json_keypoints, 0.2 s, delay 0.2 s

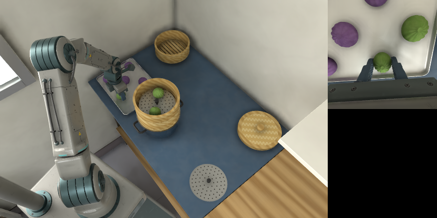R 471 270 20, 0 0 -100, -28 -96 0, 39. Camera 67 -350 1042, 38 34 -86, 59 -81 -5
{"arm": {"points": [470.7, 270.4, 140.3, 479.5, 298.4, 20.2, 462.6, 241.6, 20.3]}}

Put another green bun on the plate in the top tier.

{"arm": {"points": [470.4, 264.6, 186.0, 481.8, 290.7, 65.9, 459.5, 237.4, 66.1]}}
